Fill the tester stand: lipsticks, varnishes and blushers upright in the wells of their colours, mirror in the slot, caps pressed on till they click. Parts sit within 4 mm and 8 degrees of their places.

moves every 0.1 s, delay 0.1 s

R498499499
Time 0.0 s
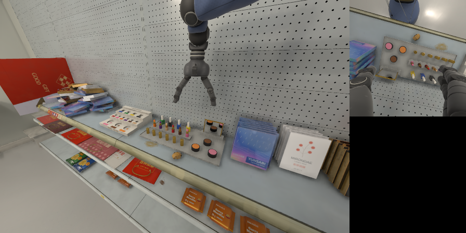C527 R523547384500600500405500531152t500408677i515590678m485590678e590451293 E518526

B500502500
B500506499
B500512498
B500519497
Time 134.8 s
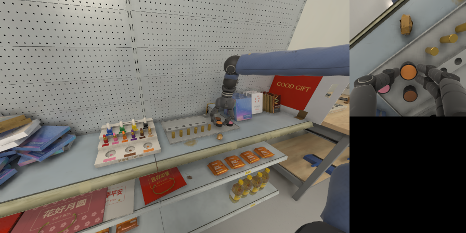C528 R575601417497600501406496535037t500470676i515530678m485529678e648503333 E482528

hold
hold
R497493498500499500500
R493487496500497500500e495492500
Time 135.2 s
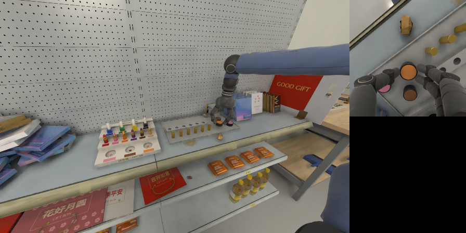C528 R575600417497600501406496535037t500470676i515530678m485529678e648502333 E482528

R482481492500494500500
R471478486500492500500
R460480482500490500500
R454483480500490500500e480483508
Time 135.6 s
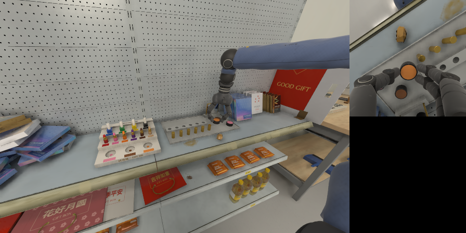C528 R564592412497600501403496524037t500470676i515530678m485529678e643496334 E482528

R452488479500491500500e478483509
R450489477500491500500e478485510
R451492477499491500500e478488511
R451493478499492501500e476488511
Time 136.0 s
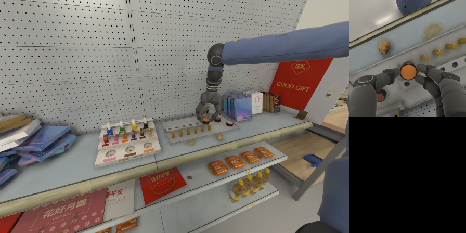C528 R544588403498600501401498511037t500470676i515530678m485529678e633488338 E482528

R450495478499492501500e476490512
R450496477500492501500e474491513
R450497478500492501500e473491513
R450497478499492501500e471491513
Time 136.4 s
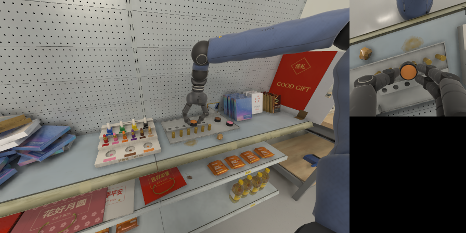C528 R523587394498600500400498499037t500470676i515530678m485529678e620482343 E482528

R450499478499492501500e470492514
R450499478500492501500e469493514
R450501477500492501500e467494514
R450502477499492501500e465495513
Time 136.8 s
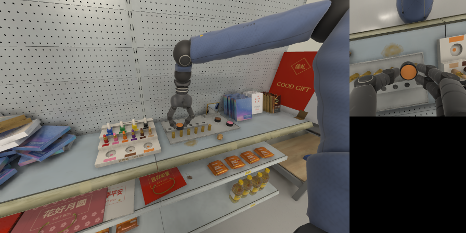C528 R502587385498600500401498487037t500470676i515530678m485529678e605477348 E482528

R449503477499492501500e464496513
R449504478500491501500e463497514
R451506479500491501500e463499513
R453508479500491501500e462501513
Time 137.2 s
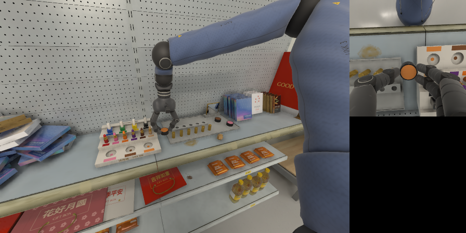C528 R481590376498600499403498474037t500470676i515530678m485529678e587474353 E482528

R458511481499491501500e465503512
R465512484500492501500e471504511
R475515488500493501500e479508511
R485515492500493501500e487509509
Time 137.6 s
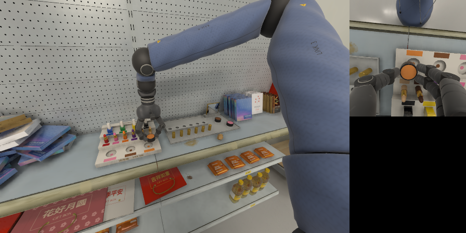C528 R467595369498600499407498463037t500470676i515530678m485529678e573474357 E482528

R493513496e495508507
R497508498
R499503499
hold
